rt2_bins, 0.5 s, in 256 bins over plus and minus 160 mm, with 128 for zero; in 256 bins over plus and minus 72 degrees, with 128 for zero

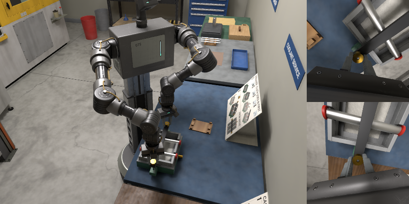R 594 -209 962, 0 1 -100, 30 95 1, 29. L 376 -8 963, 0 0 -100, -8 -100 0, 29. Base. Camera 1289 -518 1954, -71 33 -62, 44 90 -3

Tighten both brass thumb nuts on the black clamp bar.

0 128 128 128 128 128 128 162 127 128 128 128 128 128 162 128 128 128
